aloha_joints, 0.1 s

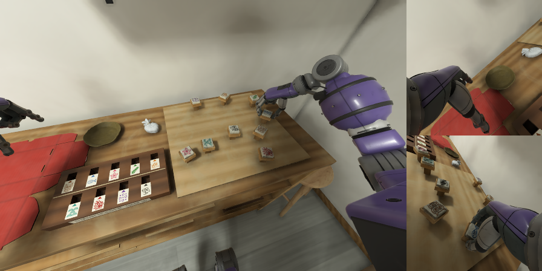R joints 56 54 -1 86 79 -85 -43, 519 -397 856, 0 0 -100, 72 70 0, 37, tips 15 21 124, 24 72 125, 6 73 125, -10 41 57. L joints 68 51 -3 101 57 -93 2, 549 374 953, 0 0 -100, -99 17 0, 72, tips 15 12 123, 16 -105 124, 6 -44 81, -11 -40 76. Torso joints 355. Base. Head -16 50. Camera 181 -22 1230, 62 -18 -77, -28 -96 0
[1.179, 0.892, -0.047, 1.755, 0.996, -1.622, 0.042, 0.75, 0.015, 0.012, 0.123, 0.016, -0.105, 0.124, 0.006, -0.044, 0.081, -0.011, -0.040, 0.076, 0.980, 0.943, -0.020, 1.502, 1.385, -1.479, -0.752, 0.38, 0.015, 0.021, 0.124, 0.024, 0.072, 0.125, 0.006, 0.073, 0.125, -0.010, 0.041, 0.057, 0.355, 0.000, 0.000, 0.000, -0.286, 0.874]

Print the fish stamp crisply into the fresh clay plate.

[1.179, 0.892, -0.047, 1.755, 0.996, -1.623, 0.042, 0.74, 0.015, 0.012, 0.123, 0.016, -0.106, 0.124, 0.006, -0.043, 0.076, -0.010, -0.039, 0.068, 0.980, 0.943, -0.020, 1.502, 1.386, -1.479, -0.752, 0.23, 0.016, 0.041, 0.119, 0.023, 0.063, 0.123, 0.006, 0.062, 0.122, -0.010, 0.041, 0.056, 0.355, 0.000, 0.000, 0.000, -0.286, 0.874]
